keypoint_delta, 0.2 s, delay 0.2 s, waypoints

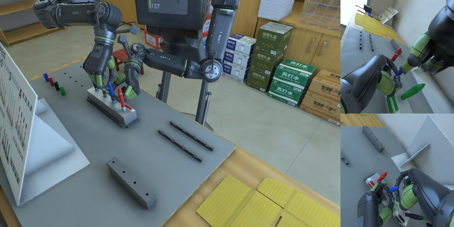R -218 420 615, 3 100 2, -41 3 -91, 1, tips 17 34 107, 22 55 109, 7 45 63, -10 43 56, -22 42 51. L -215 463 611, -70 39 -59, -64 0 76, 1, tips 18 -35 106, 19 -56 108, 7 -45 62, -11 -43 56, -22 -41 51. Base. Camera 1361, -2 66 75, 100 3 0

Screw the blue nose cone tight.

R501501500502500505499501497t500498500i500502500m500499501r500500500l501499501 L498500500503500498497500505t501489494i503512492m500500500r501501500l501501502 B500500501
